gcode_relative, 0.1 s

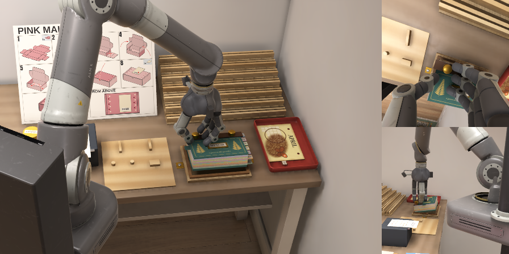R 540 -142 88, -1 -1 -100, 75 -66 0, 28, tips 0 -26 175, 30 24 178, 0 24 178, -30 14 174. Base. Camera -726 -590 1363, 69 26 -68, 40 -91 6

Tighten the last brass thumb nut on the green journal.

G91 G1 X0.0 Y0.0 Z0.0 A0.2 B0.0 C12.5 S26.7
M100 (ring) 0.0 1.0 0.3
M100 (base) 0.4 0.0 0.1
